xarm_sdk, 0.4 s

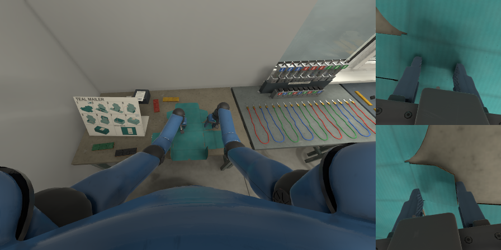R 593 -204 28, 1 27 -96, -3 -96 -27, 52. L 607 18 17, 18 0 -98, -3 -100 0, 50. Base. Camera 94 -5 858, 53 -4 -85, -7 -100 0
right.set_servo_cartesian([593.4, -204.2, 27.6, -164.3, -0.3, -1.7])
right.set_gripper_position(473)
left.set_servo_cartesian([606.9, 18.4, 16.9, -180.0, -10.3, -1.5])
left.set_gripper_position(455)
base.move(0.0, 0.0, 0.0)

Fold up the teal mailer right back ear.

right.set_servo_cartesian([595.9, -177.6, 53.3, -152.9, 0.1, -1.5])
right.set_gripper_position(453)
left.set_servo_cartesian([606.1, 18.9, 4.9, -180.0, -10.2, -1.5])
base.move(-0.1, -0.1, 0.0)
